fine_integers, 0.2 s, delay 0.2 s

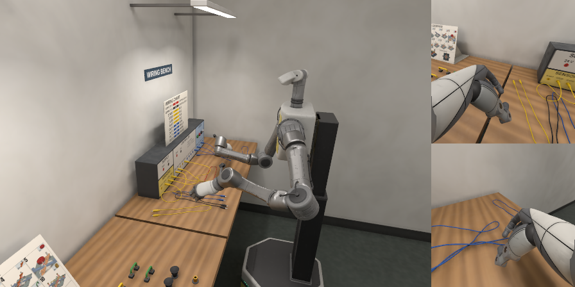R 541 -388 78, 44 -41 -80, -71 -71 -2, 12, tips 16 31 122, 18 71 124, 7 47 80, -11 44 71. L 482 398 183, 35 -49 -80, -82 -57 0, 12, tips 16 -31 122, 18 -71 123, 7 -47 80, -11 -43 71. Base. Camera 122 1511 932, 23 -90 -37, -97 -25 2
54149,-38758,7829,25672,-10775,8711,1200,1642,3062,12192,1826,7073,12379,696,4691,7974,-1073,4387,7099,48198,39827,18343,24238,-12601,8109,1209,1640,-3076,12244,1775,-7095,12343,691,-4715,7980,-1061,-4325,7094,0,0,0

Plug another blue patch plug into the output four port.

53518,-38196,3841,24917,-11588,8303,1163,1665,3116,12191,1821,7060,12379,620,4654,7988,-1076,4418,7027,48256,39739,18351,24234,-12603,8102,1216,1696,-3070,12253,1781,-7017,12397,657,-4683,8020,-1066,-4338,7054,0,1,0
